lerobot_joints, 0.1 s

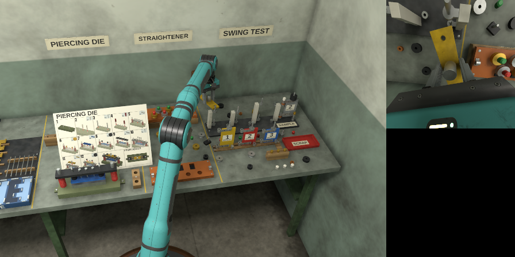R joints 23 28 66 -5 91 -45, 839 -355 120, -12 -5 -99, -38 92 0, 40. Base. Camera -685 -33 1300, 74 -12 -67, -13 -99 3
{"j1.pos": 23.1, "j2.pos": 28.3, "j3.pos": 65.8, "j4.pos": -5.4, "j5.pos": 91.0, "j6.pos": -45.4, "grip.pos": 36, "forward.pos": 0.0, "left.pos": 0.0, "turn_left.pos": 0.0}

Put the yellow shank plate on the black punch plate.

{"j1.pos": 23.3, "j2.pos": 28.1, "j3.pos": 59.7, "j4.pos": -5.6, "j5.pos": 97.1, "j6.pos": -48.7, "grip.pos": 27, "forward.pos": 0.0, "left.pos": -0.3, "turn_left.pos": 0.0}
